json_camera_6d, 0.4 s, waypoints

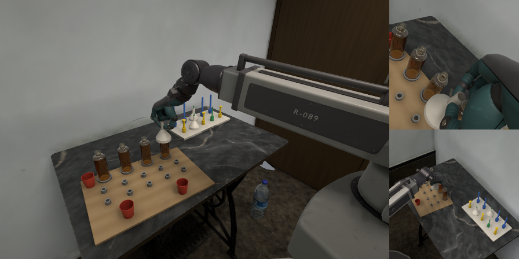R -108 -2 674, -6 93 36, -83 -25 50, 0, tips 18 35 104, 19 59 104, 7 32 73, -8 29 68, -16 31 59. Base. Camera 499, 1 -88 -48
{"arm": {"position": [-0.108, -0.002, 0.674], "rotation": [-0.560, 0.265, -0.785, -0.826, -0.249, 0.505], "gripper": 0.000, "thumb": [0.018, 0.035, 0.104], "index": [0.019, 0.059, 0.104], "middle": [0.007, 0.032, 0.073], "ring": [-0.008, 0.029, 0.068], "little": [-0.016, 0.031, 0.059]}, "base": [0.000, 0.000, 0.000]}

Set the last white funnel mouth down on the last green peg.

{"arm": {"position": [-0.039, -0.073, 0.789], "rotation": [-0.562, 0.270, -0.782, -0.825, -0.250, 0.506], "gripper": 0.000, "thumb": [0.018, 0.037, 0.102], "index": [0.020, 0.054, 0.101], "middle": [0.006, 0.032, 0.074], "ring": [-0.008, 0.028, 0.067], "little": [-0.016, 0.031, 0.060]}, "base": [0.000, 0.000, 0.000]}
